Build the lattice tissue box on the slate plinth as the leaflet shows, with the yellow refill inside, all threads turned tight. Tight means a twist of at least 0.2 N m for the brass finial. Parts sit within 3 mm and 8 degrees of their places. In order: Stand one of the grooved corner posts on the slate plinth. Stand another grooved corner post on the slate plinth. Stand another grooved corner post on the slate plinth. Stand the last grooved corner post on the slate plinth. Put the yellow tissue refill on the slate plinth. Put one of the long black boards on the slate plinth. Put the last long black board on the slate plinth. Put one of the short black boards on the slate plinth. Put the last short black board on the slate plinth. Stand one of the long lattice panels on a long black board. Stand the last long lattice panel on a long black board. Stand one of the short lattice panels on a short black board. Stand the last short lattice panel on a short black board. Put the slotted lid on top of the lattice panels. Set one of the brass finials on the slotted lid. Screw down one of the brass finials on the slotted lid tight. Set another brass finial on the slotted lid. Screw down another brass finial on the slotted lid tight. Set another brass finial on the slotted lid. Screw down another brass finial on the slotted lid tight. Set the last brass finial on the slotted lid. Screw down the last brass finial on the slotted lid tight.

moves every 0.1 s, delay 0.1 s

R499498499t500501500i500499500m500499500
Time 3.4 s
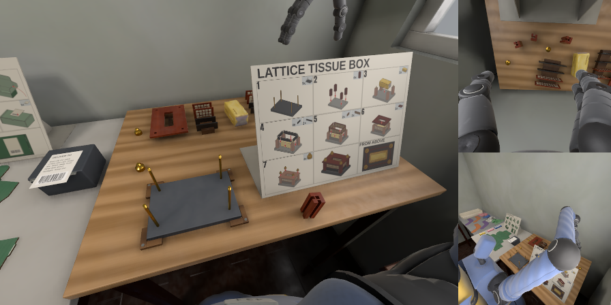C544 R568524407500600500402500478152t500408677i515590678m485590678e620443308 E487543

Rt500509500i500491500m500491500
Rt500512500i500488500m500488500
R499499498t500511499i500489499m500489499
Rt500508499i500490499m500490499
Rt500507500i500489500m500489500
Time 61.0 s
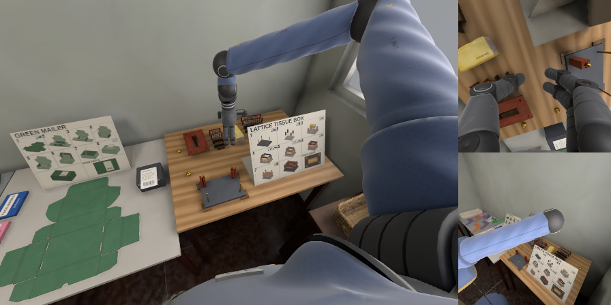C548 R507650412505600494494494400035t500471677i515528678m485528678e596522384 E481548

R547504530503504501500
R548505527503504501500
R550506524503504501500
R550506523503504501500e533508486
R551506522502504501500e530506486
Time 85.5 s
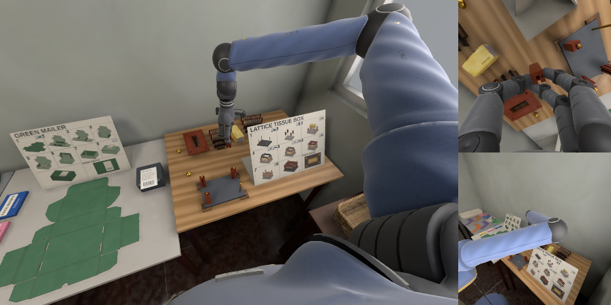C548 R501642402500600501465501406001t500486675i515522678m485497674e604531383 E481548

R501492447499531501500e507488495
R511493446499532501500e514484492
R520496448498534500500e515474489
R524498453498535500500i500467485m500496499e519480488
R524500458499535500500e524495489
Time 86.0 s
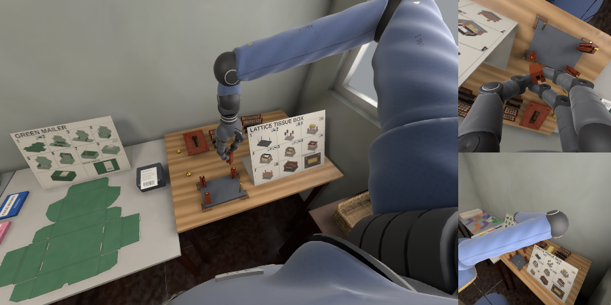C548 R505640375500600501417500444001t500486675i515522678m485497674e605520381 E481548

R522501464499534500500e524504491
R519501470498531500500e522506492
R515501476498526500500
R511501482499519500500
R506500488500511500500
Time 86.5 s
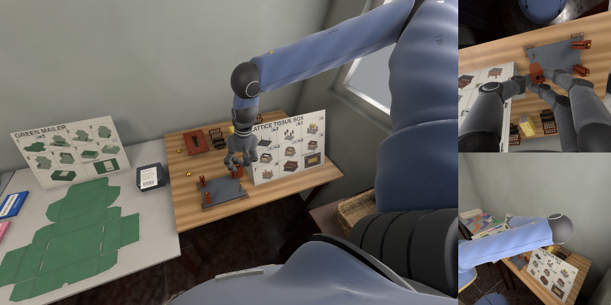C548 R516641358499600500400499498001t500486675i515522678m485497675e615519377 E481548

R502499494i500467484
R500499498499501499500
hold
hold
hold
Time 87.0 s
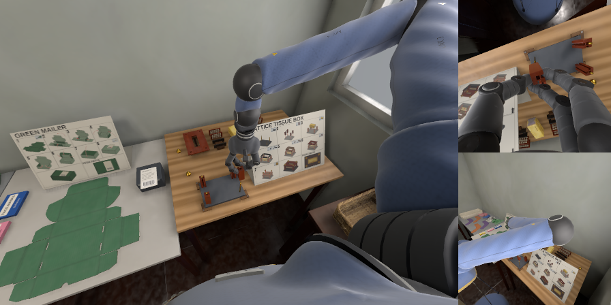C548 R517641356500600500400500505001t500486675i515522678m485497675e616520376 E481548

Ri500466483m500497499
R499498498
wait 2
R501503495500498504500
R503507492499496508500
R504508493499497507500
R501507497
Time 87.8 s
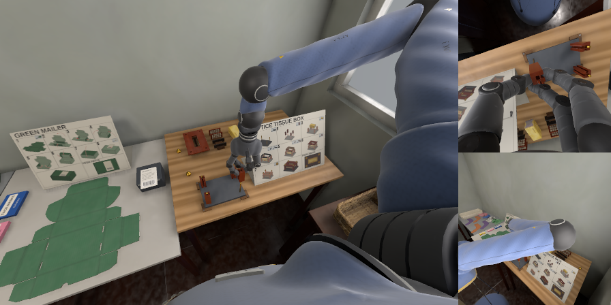C548 R518642355494600499400494502001t500486675i515522678m485497675e623524374 E481548

R498506499
R497505499t500523488m500498499
R499504498
R501503498
R502503499
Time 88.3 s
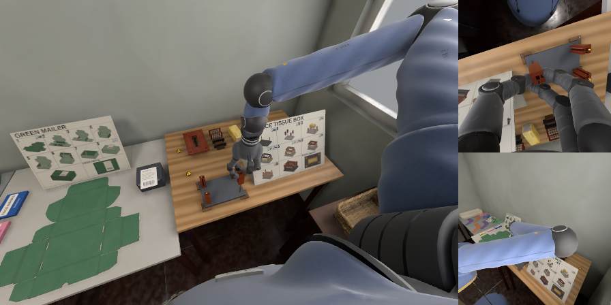C548 R518646354492600498400492501001t500486675i515522678m485497675e625527373 E481548

R502504500
R499504500
R497504500i500468484m500499500
R497505498
R498505496i500466484
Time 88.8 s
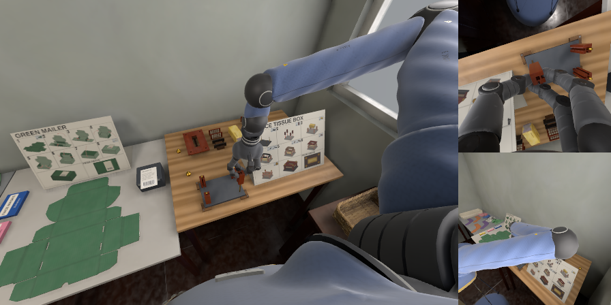C548 R518647355491600498400491501001t500486674i515522677m485498675e625528374 E481548

R500505495e500501500
R502505496
R502506498t500523488i500473491m500487492
R501506500
R500507500
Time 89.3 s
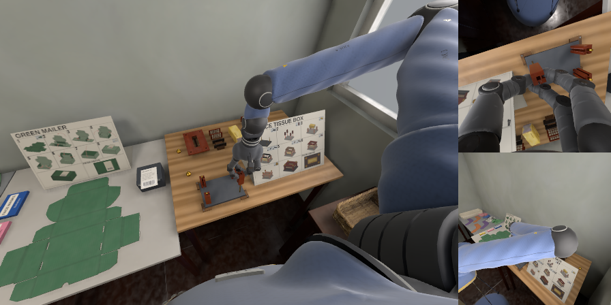C548 R518647355491600498400491501001t500487674i515523677m485498674e625528374 E481548

R499508498
hold
R499503498
hold
hold
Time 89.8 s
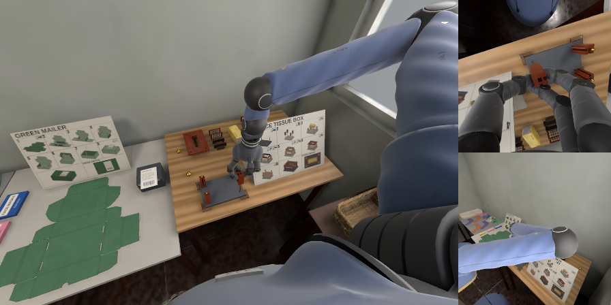C548 R518649355491600498400491501000t500488673i515524679m485497673e625529374 E481548

hold
hold
R500498499498499502500
R501498500497497504500
R500499501498498503500
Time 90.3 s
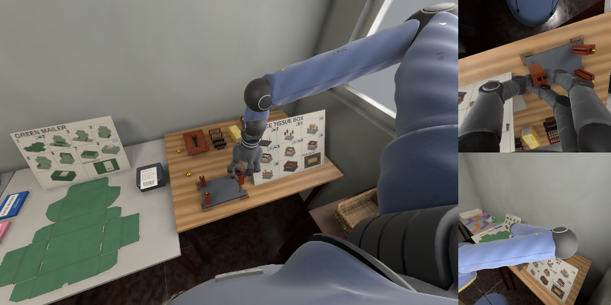C548 R518650354490599497400490501000t500488673i515523679m485497673e626530373 E481548

R498501501
R498501500500500501500
R501500500
R502499498
R501500496
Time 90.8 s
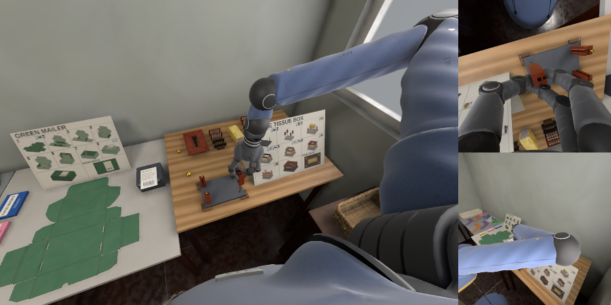C548 R518651355487599495401487499000t500488673i515523679m485497673e630532371 E481548

R499500496
R497500498
R497500500
R498500501
R500501500
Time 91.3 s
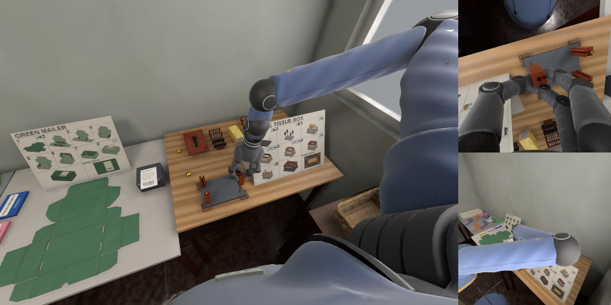C548 R518651355487599495401487499000t500488673i515522679m485497673e630532371 E481548

R501502498
hold
hold
hold
R499504499
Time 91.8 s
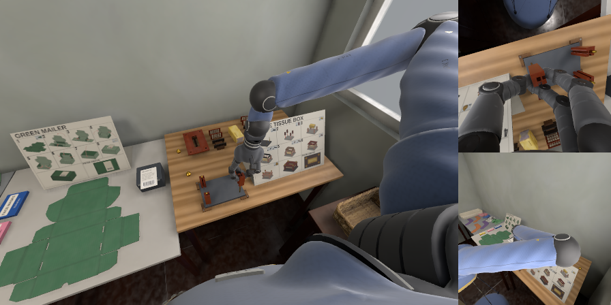C548 R518652355487599495401487499000t500488673i515522679m485497673e630533371 E481548

R498510499
R498515499
R499519499500500501500e502511500
R499522499e502512500
R499521499e503517500
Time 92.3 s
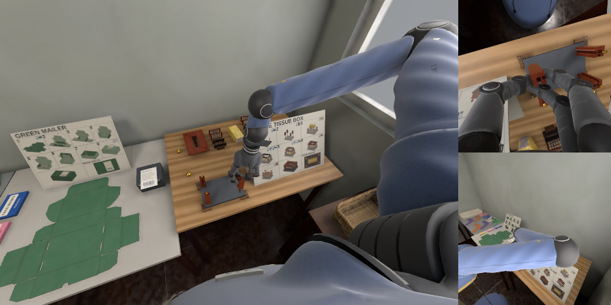C548 R518661355486599494401486499000t500488673i515521679m485497673e629537373 E481548

R499519499e503516500
R500517498e502512500
R500512499
R499508499
R499503499
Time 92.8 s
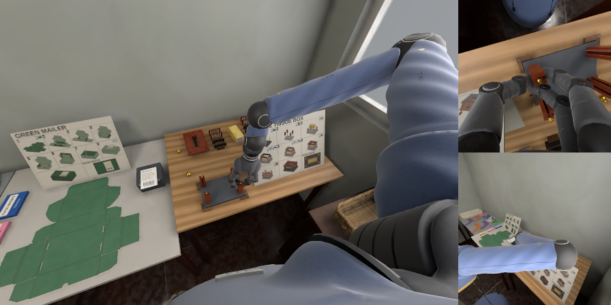C548 R518670355486599494401486499000t500488673i515522679m485497673e627543374 E481548

hold
Rt500522489i500472488
hold
Rt500517492i500478492m500491495
Rt500506498i500492498m500497499
R498501500t500499500i500501500m500501500
R499501500t500498500i500501500m500502500
Rt500498500i500502500m500504500
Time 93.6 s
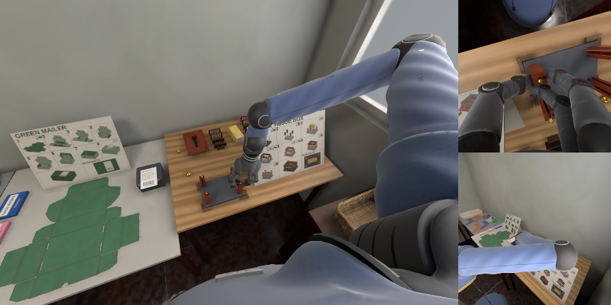C548 R518671355486599494401486499002t500486674i515524679m485497674e627544374 E481548

R499499500t500497499i500503499m500505500
Rt500485502i500510499m500517502
R499494499t500474502i500518498m500534504
R500488498t500477502i500516499
R500480498t500487501i500507499m500526502
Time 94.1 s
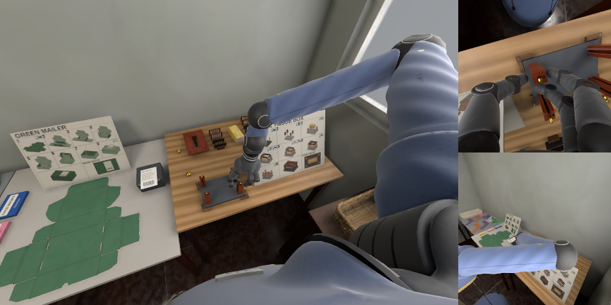C548 R518670356486599495401486499030t500471676i515535679m485514676e628544374 E481548

R499475499i500500501
R499473499i500498500e505483495
R499473499m500503500
R499479499
R499486498
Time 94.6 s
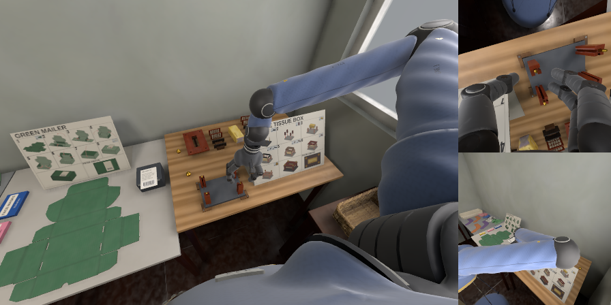C548 R518658356486599495401486499059t500458676i515541678m485539678e630536372 E481548

R499492499
hold
hold
hold
R495498502t500495500i500505500m500506500
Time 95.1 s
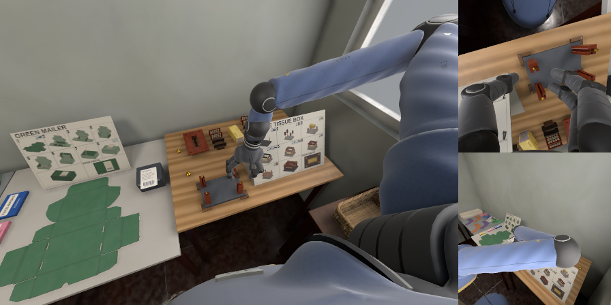C548 R518654356486599495401486499059t500458676i515541678m485540678e630534371 E481548

R489497508
R482496516500499499500
R476495524500498499500t500498500e477494512
R470495532501497499500e472492514
R467495539501495499500e467495515
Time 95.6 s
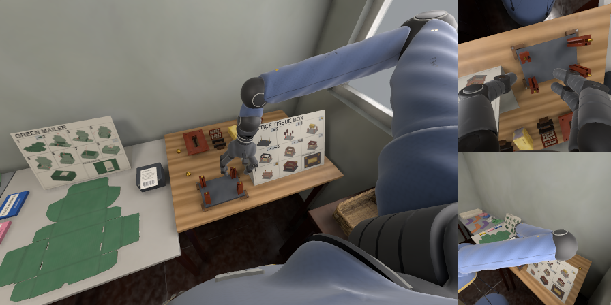C548 R510653363487599494401487498069t500454676i515545678m485545678e622532376 E481548

R470497544501493498500e468495514
R476500548502492498500e469495512
R485503551503491497500e474498510
R493505553503490497500e478499508
R502508553503490497500e483502506
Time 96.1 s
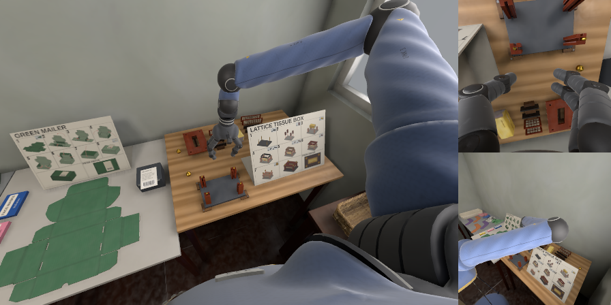C548 R497653388492600494402491484069t500453676i515545678m485545678e604528383 E481548

R508509554504490498500e488502504
R512509552504492498500e491502503
R514507552503493498500e492502503
R517507551503494498500e492503503
R518506551503495498500
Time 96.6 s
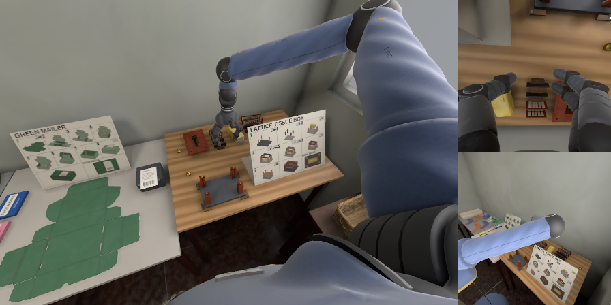C548 R501658419497600497406496467069t500453676i515545678m485545678e596528385 E481548

R519505549503496499500
R518504545502496499500
R516503539502497499500
R514503533502497499500e490503503
R511502523502498499500
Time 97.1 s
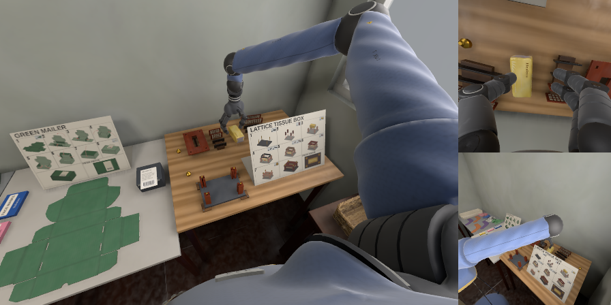C548 R510661445499600498409498459069t500453676i515545678m485545678e592531387 E481548

R506500514502499499500
R503499506
hold
hold
hold
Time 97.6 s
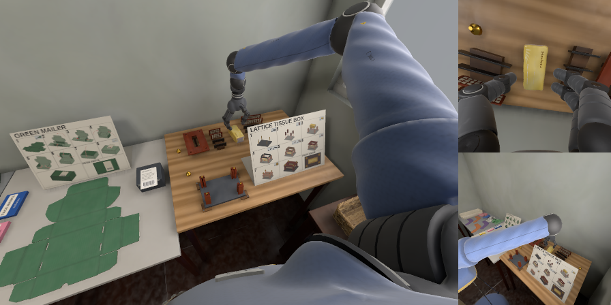C548 R514662453500600500410500457069t500453676i515545678m485545678e590531387 E481548

hold
R500505498
R500512498
R501518498
R501521498
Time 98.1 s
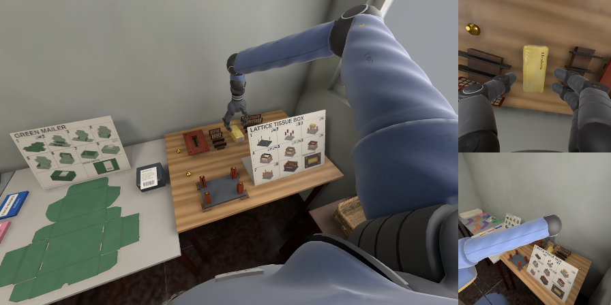C548 R514665453500600500410500457069t500453676i515545678m485545678e589533388 E481548

R501521498
R500518498
R499514498
R500512498e494508502
R500506499e493505502
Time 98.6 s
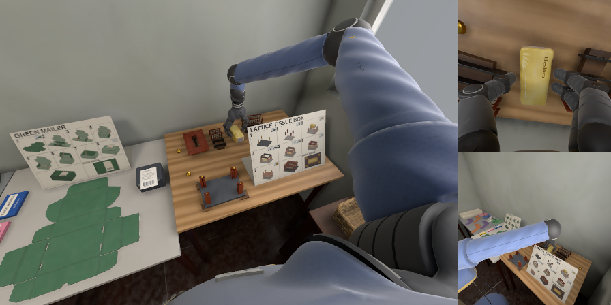C548 R514677453500600500410500457069t500453676i515545678m485545678e588540389 E481548

hold
hold
hold
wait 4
Rt500508500i500492500m500492500
Rt500512500i500488500m500488500
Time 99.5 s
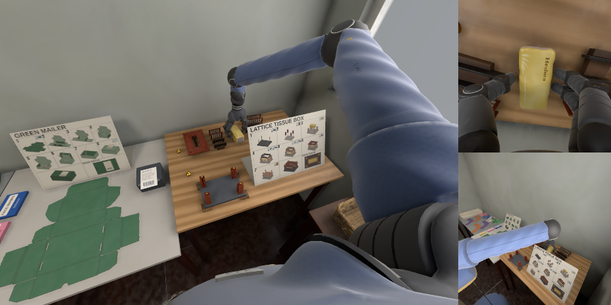C548 R515679453500600500410500457069t500453676i515545678m485545678e587540389 E481548

Rt500512500i500488500m500488500
Rt500501500i500499500m500499500
Rt500505499i500496499m500497499
Rt500509498i500494499m500494499
Rt500511498i500491499m500491499
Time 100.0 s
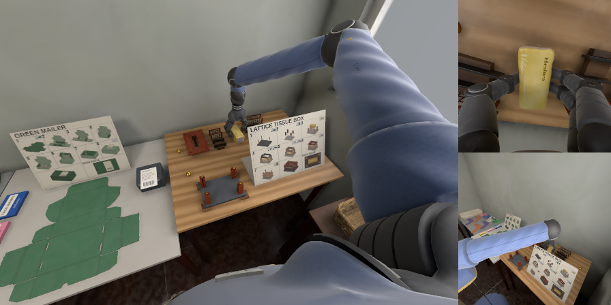C548 R515679453500600500410500457051t500462677i515536678m485537678e587540389 E481548

Ri500493499m500493499
Rt500507499i500493499m500493499
Rt500507498i500494499m500494499
Rt500507498i500494499m500494499
Rt500507499i500494499
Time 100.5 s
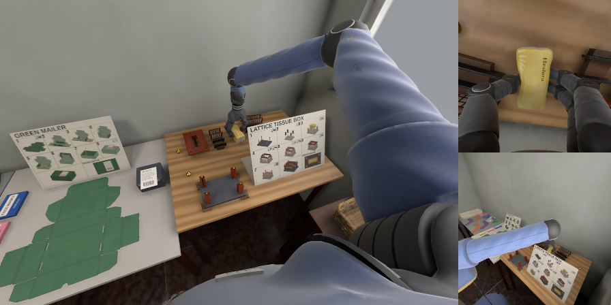C548 R515679453500600500410500457037t500470676i515530678m485530677e587540389 E481548

Rt500505499i500496499
R500493499t500503500i500497500m500497500
R500486499t500502500i500498500m500498500
R497479493500499500500t500501500
R492473483500498500500i500498500m500498500
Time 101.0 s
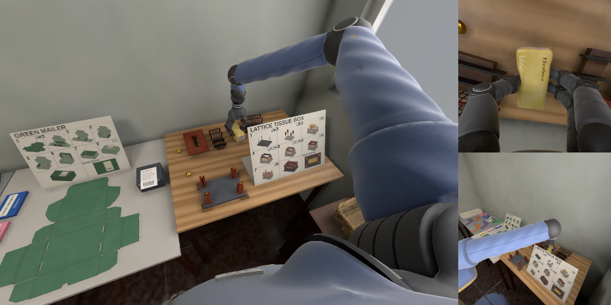C548 R515675452500600500410500457038t500470676i515530678m485530678e588538388 E481548

R488468471500495500500t500501500
R483466460500493499500i500498500m500499500
R480467453500490499500e505478495
R479468451499486500500e503477495
R479469449499480500500i500498499e501477495
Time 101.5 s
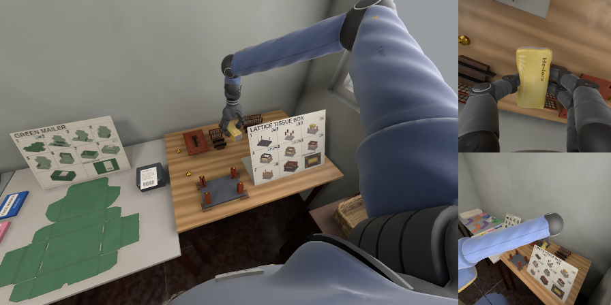C548 R507658433500600502417501445040t500468677i515531679m485531678e593527386 E481548

R479472448499474500500t500502499e497479496
R481477448498469499500e496482497
R485482450498465499500e495483497
R488486451499463500500e497483496
R492490451499463500500t500502500
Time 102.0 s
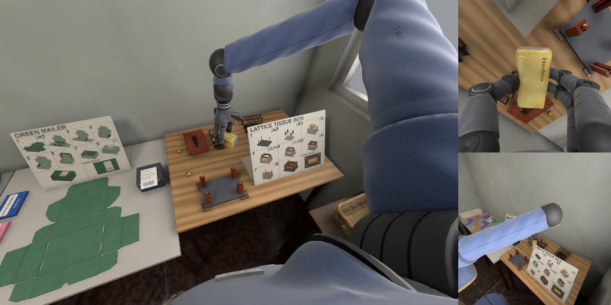C548 R498646406500600501459501409041t500468677i515531678m485531678e593515383 E481548

R495494447499465500500
R497499442499468500500
R498503440499473499500e494498501
R498507443499480499500e489498502
R497509448499486500500e489502503
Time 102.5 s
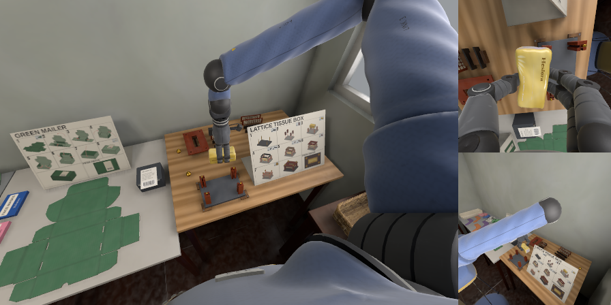C548 R496646376500600502517502402041t500467677i515531678m485531678e591509382 E481548

R497510454498489500500
R497509464499492500500
R498506475499495500500
R499502485i500499500
R499500493
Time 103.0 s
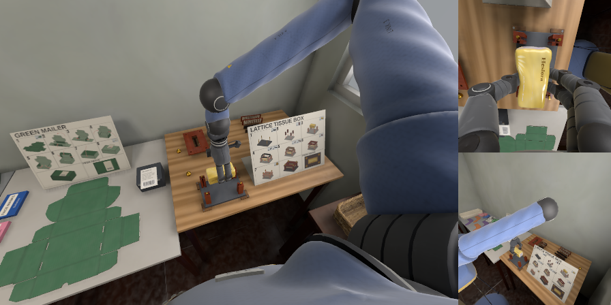C548 R495650357500600501533501406041t500467677i515531678m485531678e584511384 E481548

hold
hold
hold
hold
hold
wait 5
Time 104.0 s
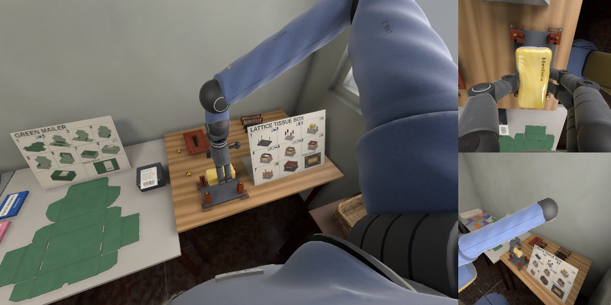C548 R495651356500600500533500406041t500467677i515531678m485531678e584511385 E481548

R500506498
R500513497
R500521498501500500500e495514505
R500526499
R499529499
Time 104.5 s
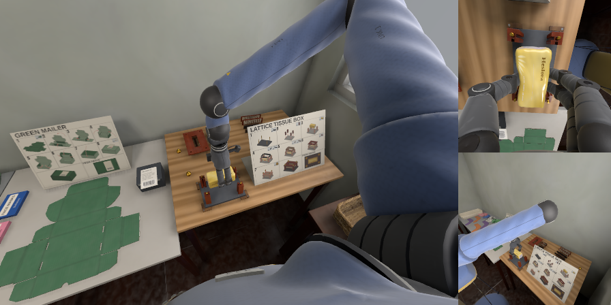C548 R495657356500600500533500406041t500467677i515531678m485531678e582515386 E481548

R499528499
R500525499e505532506
R500521498e510536505
R500515498e509526503
R500509499
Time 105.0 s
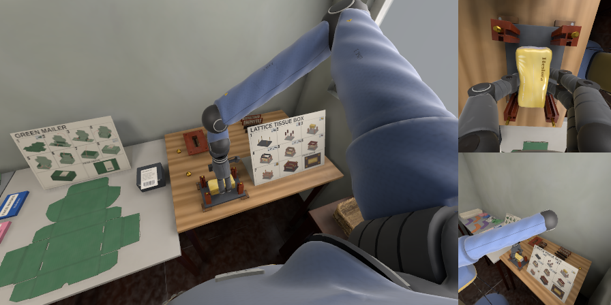C548 R495672356500600500533500406041t500467677i515531678m485531678e581531390 E481548

R499504499
hold
hold
hold
hold
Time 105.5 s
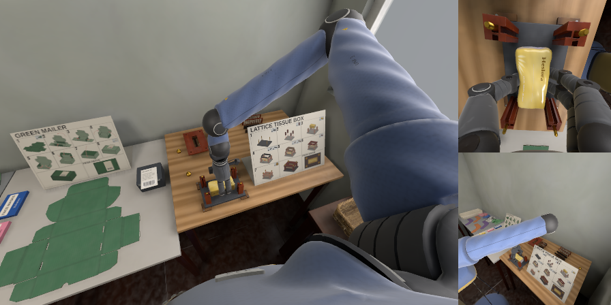C548 R495675356500600501533501406041t500467677i515531678m485531678e581534390 E481548

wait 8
Rm500499500
Rt500499500i500502500m500502500
Rt500492500i500508500m500509500
Rt500488500i500512500m500512500
Rt500488499i500511499m500511499
Rt500493500i500507500m500506500
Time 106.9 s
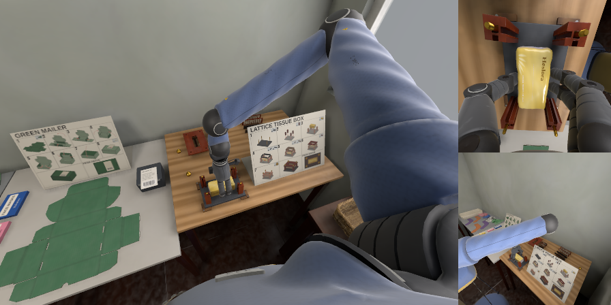C548 R495675356500600501533501406059t500458677i515540678m485540678e581534390 E481548

Rt500497500i500503500
Rm500501500
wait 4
R500498498
R500493498
R499487499
R499480499
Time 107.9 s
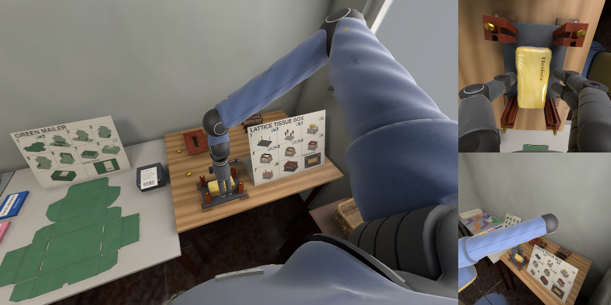C548 R495674356500600501533501406068t500453677i515544678m485545678e581533390 E481548

R499475499
R499477498
R500484498
R499491499
hold
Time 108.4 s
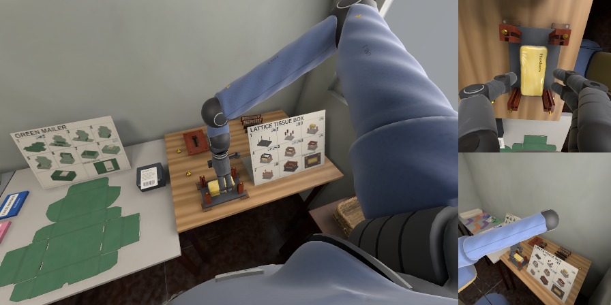C548 R495664356500600501533501406068t500453677i515544678m485545678e584527388 E481548

hold
hold
R499498506t500504500i500496500m500496500
R497498515t500512500i500488500m500488500e504498498
R495498526t500512500i500488500m500488500e506497498
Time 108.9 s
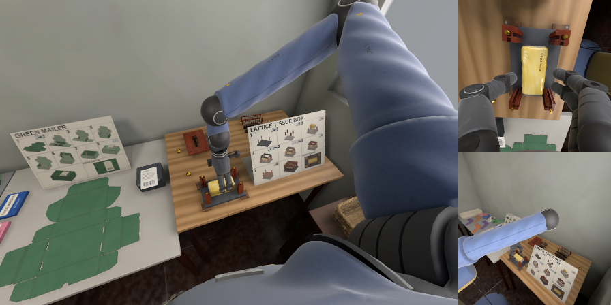C548 R495663357500600501533501406067t500454677i515544678m485544678e584526388 E481548

R494497536t500513500i500488500m500488500e508499498
R494497547t500513500i500487500m500488500e507498498
R495498554500501500500t500513500i500487500m500488500
R501500558499502500500t500512500i500487500m500488500
R510503557499503499500t500506500i500494500m500495500
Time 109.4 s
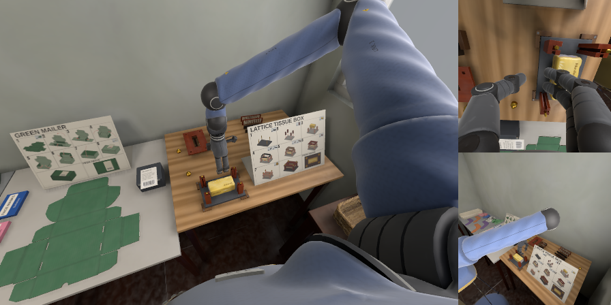C548 R492662380500600500532500405029t500474677i515525679m485526678e586524387 E481548

R520503554499503499500t500504500i500496500m500494500e513505498
R527502551499504500500t500504499i500497499m500498499e518502496
R530501550500504500500t500507497i500495498m500495498
R531501549500503499500t500500499i500499500m500498500
R531500549500503499500
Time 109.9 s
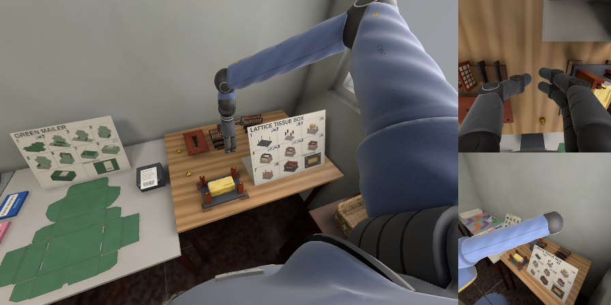C548 R504664410501600496526496404010t500484676i515516678m485517677e594526386 E481548

R532500548500503500500t500497501e513512498
R534502547500502500500e513519499
R535504546500501499500
R534504543
R533505539501501499500
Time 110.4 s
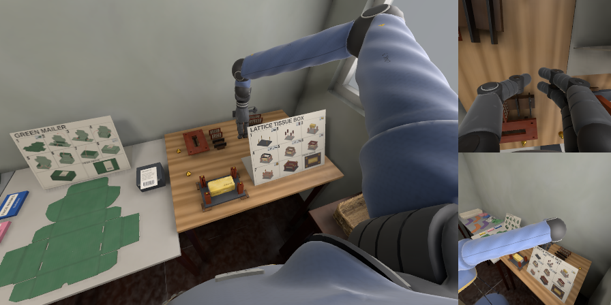C548 R522666438501600493522493403012t500482676i515516678m485516678e600532385 E481548

R532505534
R530505532501501500500
R528505529e501520502
R526505525
R520504518
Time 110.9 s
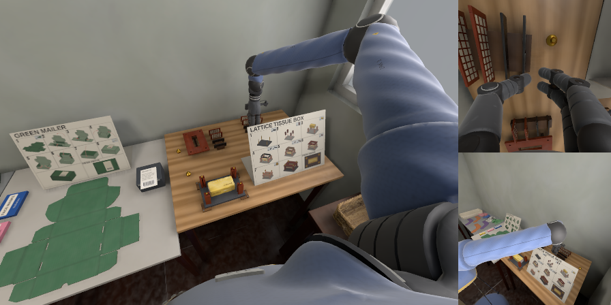C548 R540669458501600493521493402012t500482676i515516678m485516678e601538385 E481548

R512501512
R505499504
R501498500
hold
hold
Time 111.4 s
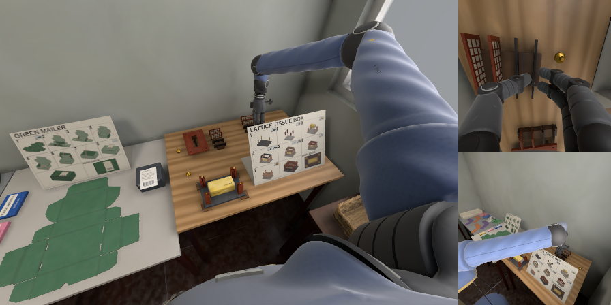C548 R546671464501600493521493402012t500482676i515516678m485516678e601540385 E481548

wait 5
R499498498
hold
hold
hold
R500502498500501499500
R500507498
R500510498
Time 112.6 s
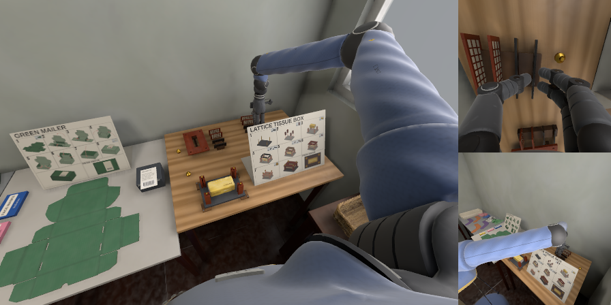C548 R546672464502600494520493402012t500482676i515516678m485516678e600540385 E481548

R500509498
R500508498
R500507499
R499504499
hold
